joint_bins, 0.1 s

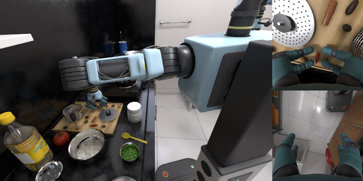R joints 24 126 -10 116 -53 91 105, 331 -402 337, 0 0 -100, 0 100 0, 112, tips 19 -66 131, 19 66 131, -19 66 131, -19 -66 131. L joints 55 93 -81 95 -90 64 90, 357 532 24, 0 0 -100, 3 100 0, 17, tips 19 17 109, 19 -16 109, -19 -16 109, -19 17 109. Torso joints 734. Base. Camera -300 404 535, 83 -16 -54, -22 -97 -5

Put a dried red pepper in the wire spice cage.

128 128 128 128 128 128 128 255 128 128 128 128 128 128 128 128 128 128 128 128 127 127 127 126 128 125 127 39 128 128 128 128 128 128 128 128 128 128 128 128 128 128 128 128
